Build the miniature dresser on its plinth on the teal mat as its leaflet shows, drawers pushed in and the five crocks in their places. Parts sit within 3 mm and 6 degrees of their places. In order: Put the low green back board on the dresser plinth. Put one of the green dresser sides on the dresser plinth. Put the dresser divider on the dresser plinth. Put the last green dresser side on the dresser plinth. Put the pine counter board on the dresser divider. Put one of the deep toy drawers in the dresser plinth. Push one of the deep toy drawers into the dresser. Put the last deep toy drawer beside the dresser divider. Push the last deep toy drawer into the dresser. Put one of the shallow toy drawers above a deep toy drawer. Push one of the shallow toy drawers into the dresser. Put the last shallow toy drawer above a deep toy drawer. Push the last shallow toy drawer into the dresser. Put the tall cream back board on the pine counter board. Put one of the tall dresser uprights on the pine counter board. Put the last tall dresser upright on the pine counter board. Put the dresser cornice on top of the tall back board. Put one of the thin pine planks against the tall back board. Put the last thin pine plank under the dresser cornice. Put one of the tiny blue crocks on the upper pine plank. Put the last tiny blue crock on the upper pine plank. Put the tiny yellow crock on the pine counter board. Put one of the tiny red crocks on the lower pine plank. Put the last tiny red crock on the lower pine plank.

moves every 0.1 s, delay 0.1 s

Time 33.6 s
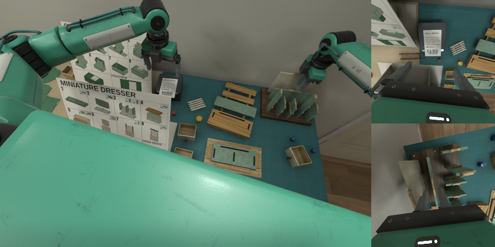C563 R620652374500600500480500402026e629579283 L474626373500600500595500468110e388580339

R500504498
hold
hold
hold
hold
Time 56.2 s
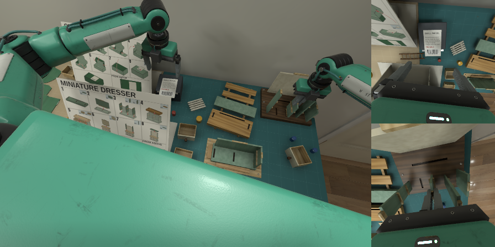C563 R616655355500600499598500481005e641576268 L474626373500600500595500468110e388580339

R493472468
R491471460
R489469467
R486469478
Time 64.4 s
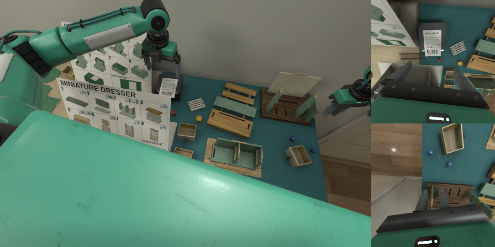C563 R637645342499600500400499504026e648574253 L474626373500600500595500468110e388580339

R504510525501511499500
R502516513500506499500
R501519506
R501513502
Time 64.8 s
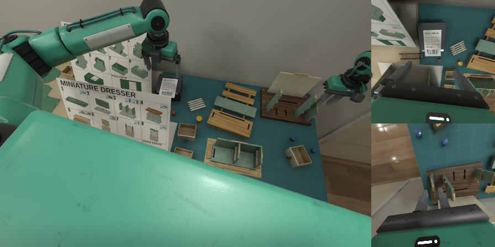C563 R639651352500600499402500520026e644578261 L474626373500600500595500468110e388580339

R500504500
hold
R499499499
hold
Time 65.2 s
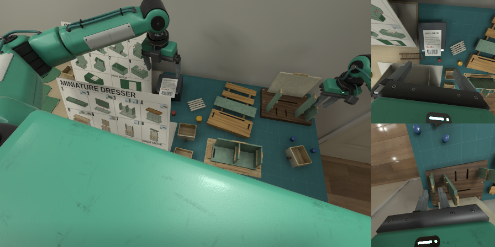C563 R639653353500600500402500520026e644579261 L474626373500600500595500468110e388580339

hold
R499506499
R499514499
R499516499
R499514499
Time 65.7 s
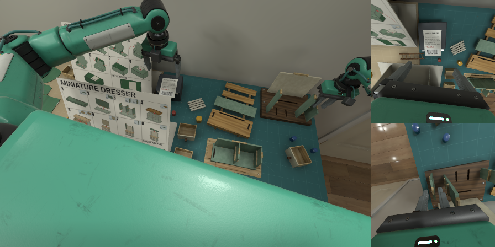C563 R639657353500600500402500520026e642581262 L474626373500600500595500468110e388580339

R499508499
R499502499
hold
hold
hold
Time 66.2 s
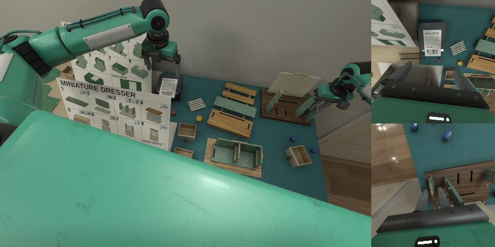C563 R638661353500600500402500520026e642582262 L474626373500600500595500468110e388580339

R500499499500500500474
hold
hold
hold
R499497499
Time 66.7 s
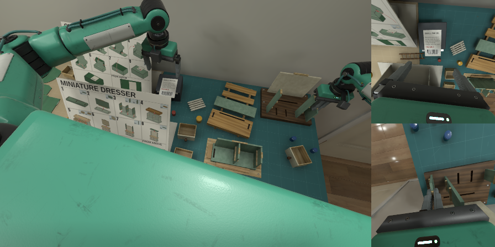C563 R638661353500600500402500520005e642582262 L474626373500600500595500468110e388580339

R499491499
R499484497
R497478489
R495474479
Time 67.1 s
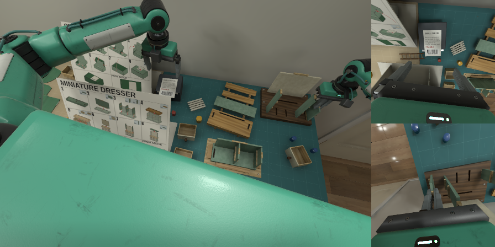C563 R638655351500600500402500520005e644579259 L474626373500600500595500468110e388580339

R492471467
R489470460
R486469469
R481468481
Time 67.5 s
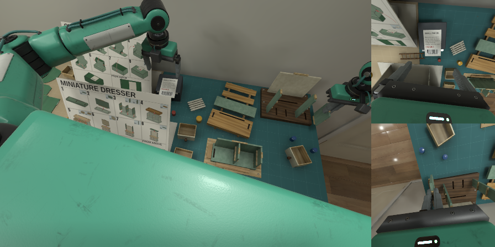C563 R633642337500600500402500520005e651573246 L474626374500600500595500468110e388580340

R466472485
R452478482e502492498
R442486479
R438493477
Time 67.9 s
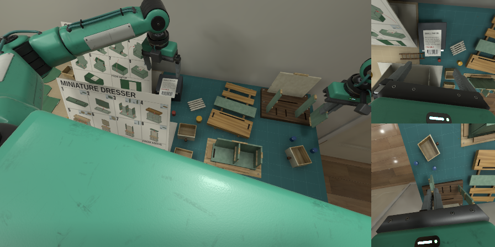C563 R615633329500600500402500520005e652570244 L475626373500600500595500468110e388580339

R437498477
R437500478
R437501478
R437500477
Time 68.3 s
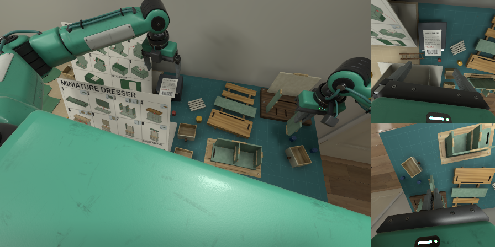C563 R587632320500600500402500520005e649574250 L474626374500600500595500468110e388580339

R437500477
R437500477e481511536
R437499477e477513539
R438500478e472518540
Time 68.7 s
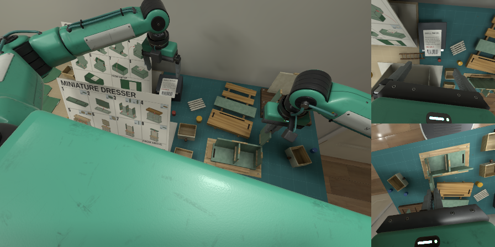C563 R560632310500600500402500520005e641580265 L475626374500600500595500468110e388580339

R438503477e465521542
R440506478501500500500e461523540
R447513480e460524533
R457521484e466524522
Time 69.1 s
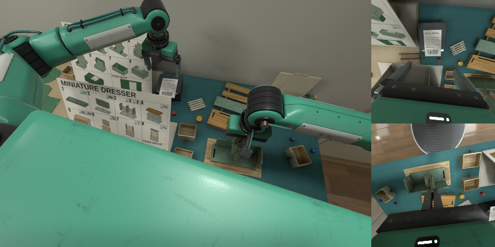C563 R534636300501600500402501520005e624590282 L475626373500600500595500468110e388580339

R471526490500500501500e476521510
R484528496
R494524503
R500519508
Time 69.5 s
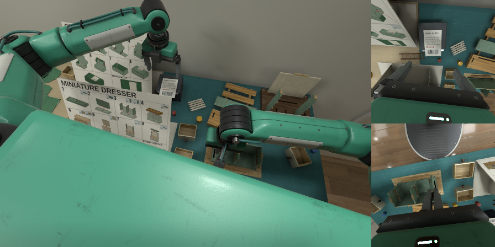C563 R525647299500600500402500520005e617598285 L475626373500600500595500468110e388580339

R502510506
hold
hold
hold
R501505506
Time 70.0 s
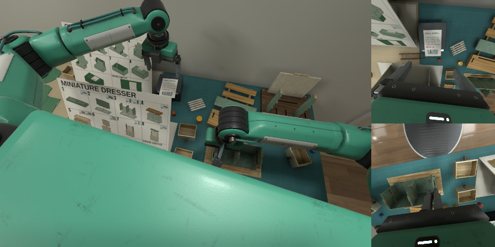C563 R526650300500600500402500520005e617599284 L475626373500600500595500468110e388580339

R503512513
R503514513
R502513508
R501508503
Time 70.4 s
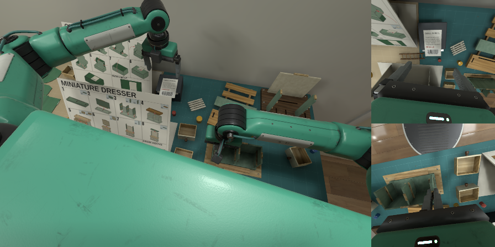C563 R526655305500600500402500520005e617600283 L475626373500600500595500468110e388580339

hold
hold
hold
R501500500
R501500501
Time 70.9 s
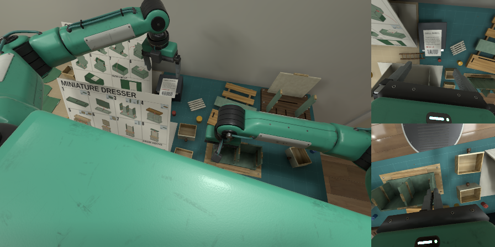C563 R526657306500600500402500520005e617600283 L475626373500600500595500468110e388580339

R501501500
R500501499
R500502499
R500503499
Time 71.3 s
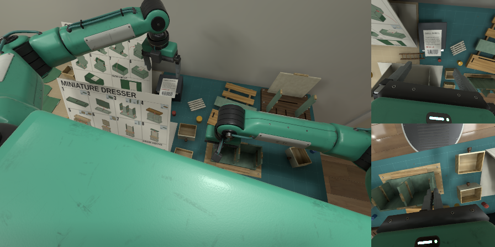C563 R527658306500600500402500520005e617601283 L475626373500600500595500468110e388580339

R500504499
R501504499
R501503499
R500503499
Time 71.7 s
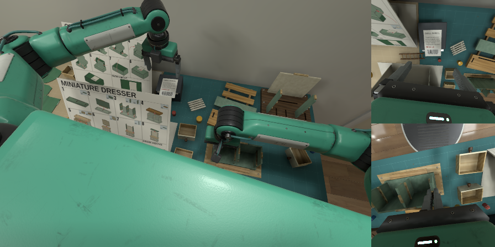C563 R527660306500600500402500520005e616602283 L475626373500600500595500468110e388580339

R500504499
R501504499
R501503499
R500499499
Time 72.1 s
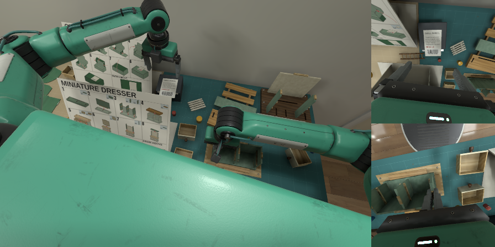C563 R527660307500600500402500520005e616602283 L475626374500600500595500468110e388580340

hold
hold
hold
hold
hold
